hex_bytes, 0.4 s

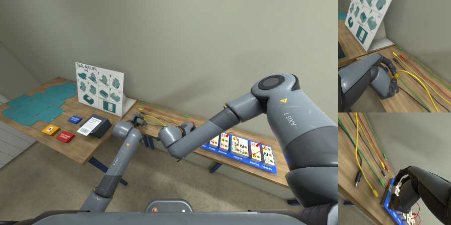R 122 551 325, 53 85 -4, 32 -15 93, 12, tips 17 27 108, 26 66 109, 6 44 75, -13 40 67. L -155 577 444, 60 70 38, 65 -16 -74, 0, tips 16 -36 108, 25 -56 109, 6 -45 64, -14 -43 56. Base. Head 0 48. Camera 623, 0 74 67, 100 0 0

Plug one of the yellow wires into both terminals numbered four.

84D7D98947EF6B1827DE380A7F2800800800800800800800800800800800800800800800800FEC800800800800800800800800800800800800800800800800800
